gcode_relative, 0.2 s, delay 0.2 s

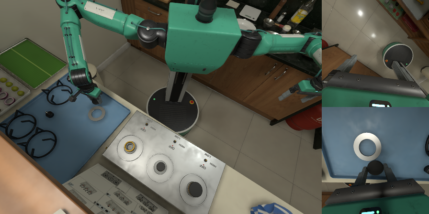R 319 -537 76, -1 0 -100, -31 -95 1, 49. L 312 504 245, 0 0 -100, 0 -100 0, 110. Base. Camera 726 -186 833, -46 4 -89, -6 100 7

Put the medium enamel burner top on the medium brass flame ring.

T1 G91 G1 X34.2 Y31.9 Z13.0 A0.0 B-0.3 C0.5 S39.0
